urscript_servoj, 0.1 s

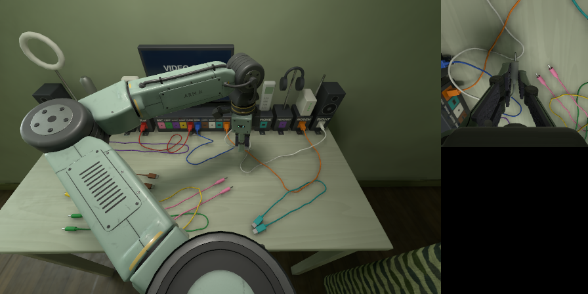R joints -54 100 82 119 -106 -89 34, 632 -68 118, -2 -6 -100, -98 18 1, 11. Torso joints 614. Base. Head 0 50. Camera 233 0 580, 65 0 -76, 0 -100 0
servoj([-0.9348, 1.7520, 1.4252, 2.0836, -1.8428, -1.5598, 0.5859])
rq_move(232)
set_torso([0.614])
set_base([0.000, 0.000, 0.0000])
set_head([0.0016, 0.8675])

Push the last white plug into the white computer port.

servoj([-0.9646, 1.7660, 1.4497, 2.0598, -1.8171, -1.5240, 0.2695])
rq_move(238)
